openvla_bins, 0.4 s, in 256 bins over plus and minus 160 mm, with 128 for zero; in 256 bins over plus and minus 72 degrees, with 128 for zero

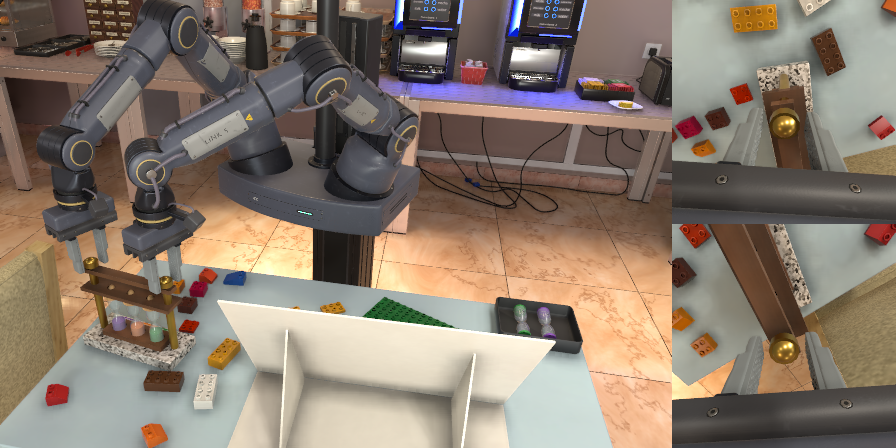R -458 69 1025, -3 88 48, -62 36 -70, 37. L -304 100 978, -3 88 48, -55 38 -74, 37. Base. Camera 742, 3 -88 -48

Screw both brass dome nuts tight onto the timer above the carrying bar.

129 101 115 128 128 128 86 129 102 115 128 128 128 86 128 128 128
